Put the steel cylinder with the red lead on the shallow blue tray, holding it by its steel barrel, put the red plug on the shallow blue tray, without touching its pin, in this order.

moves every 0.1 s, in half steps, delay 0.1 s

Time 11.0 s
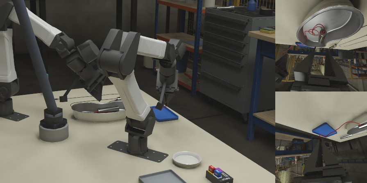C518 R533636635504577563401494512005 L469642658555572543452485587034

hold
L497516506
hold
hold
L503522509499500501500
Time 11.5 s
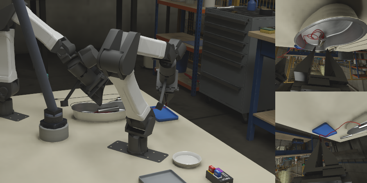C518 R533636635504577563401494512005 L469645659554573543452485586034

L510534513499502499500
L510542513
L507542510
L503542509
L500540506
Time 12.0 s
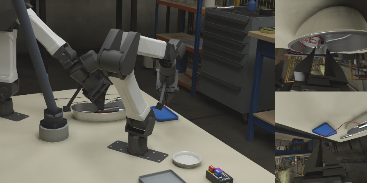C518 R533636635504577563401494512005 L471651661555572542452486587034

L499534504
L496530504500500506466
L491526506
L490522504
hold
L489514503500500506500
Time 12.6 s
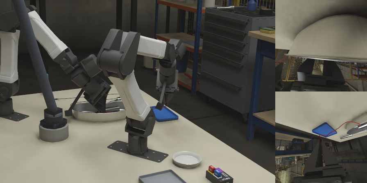C518 R533636635504577563401494512005 L473655661556571542452487587024

L494478497500504503500
L502436493499508499500
L520402498499520496500
L548386504494534491500
L580406508493544490500
L600436514493548493500
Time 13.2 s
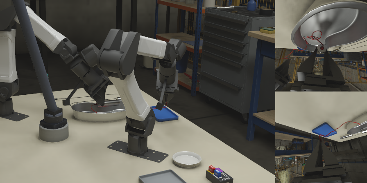C518 R533636635504577563401494512005 L473644660558574533465487593024

L613468519494550494500
L618490522493552496500
L618500525493552496500
L618496525493550493500
L617490526494550491500
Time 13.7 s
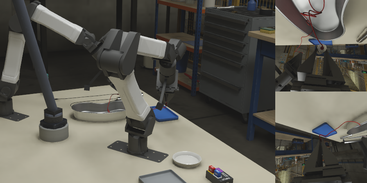C518 R533636635504577563401494512005 L497639663565576500506494600024

L616490525494552491500
L606502523494552494500
L590524518494550497500
L565542512496542499500
L541554505497534497500
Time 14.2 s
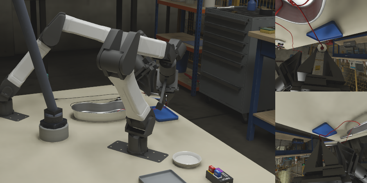C518 R533636635504577563401494512005 L521641668559574469547500588024

L524554502497522497500
L517548503497512494500
L514532506
L513522504499502493500
hold
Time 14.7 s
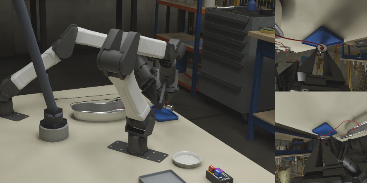C518 R533636635504577563401494512005 L526653668552575459561501579024

L503514500
L501510501
L499512501
hold
L494512500500500503511
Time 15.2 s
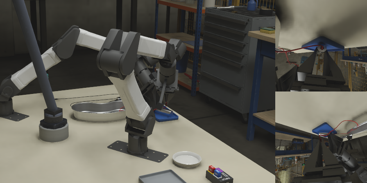C518 R533636635504577563401494512005 L527654669554573458561500579024

hold
hold
hold
L497500503
L496466510500496500500
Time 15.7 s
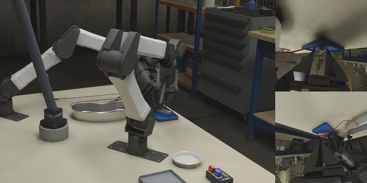C518 R533636635504577563401494512005 L527655668553573458561501579035

R498496507500496500500 L493426515501492499515
R492496532501482501500 L491404525501478496500
R485500562503464500500 L488398537503466494500
R479512587504448499500 L482406548504460493500
R476530593506442500500 L478422555503460494500
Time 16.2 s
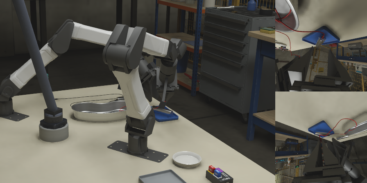C518 R531637642494578563400494497005 L524642673559574467548501588050

R478560572503446503500 L474444559501462499500
R482580542500452503500 L475456558500464500500
R490576521499468501500 L479464551500470500500
R496560507499484501500 L485466539501478499500
R499546499 L494468525501486496500
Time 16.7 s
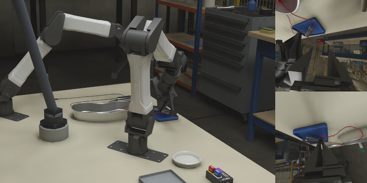C518 R528651654472577557408493463005 L519633685566574485523500597050

R496536496500496503500
R496524496 L498478507
R497512497
hold
hold
R497510494497500503514
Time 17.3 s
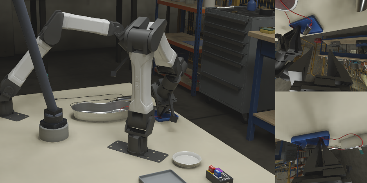C518 R528655654470577557408493461005 L519631686566574487519500598050

hold
hold
hold
R501488496499500501500
R506446494501500499500
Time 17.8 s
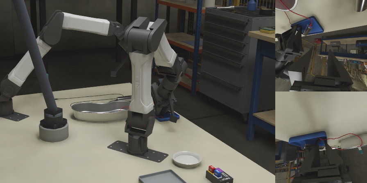C518 R528655654470576557408493461019 L519631686566574487519500598050

R506408483504500499531
R503384469
R495390449
R484408432
R479430429
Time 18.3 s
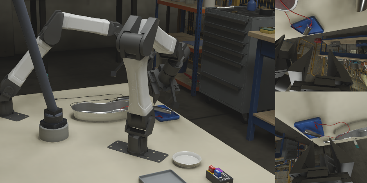C518 R528637648470576558408494461050 L519631686566574487519500598050

R480446442
R488464464
R495478483
hold
hold
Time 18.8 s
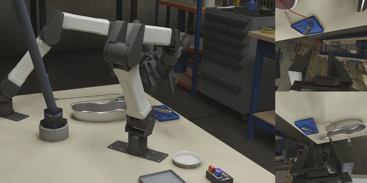C518 R524627635470576557408493461050 L519631686566574487519500598050

hold
hold
hold
hold
hold
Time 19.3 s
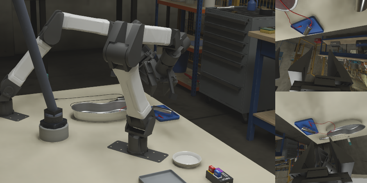C518 R524627635470576557408493461050 L519631686566574487519500598050

hold
hold
hold
hold
hold
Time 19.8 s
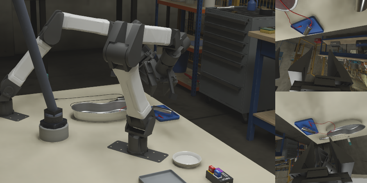C518 R524627635470576557408493461050 L519631686566574487519500598050

done
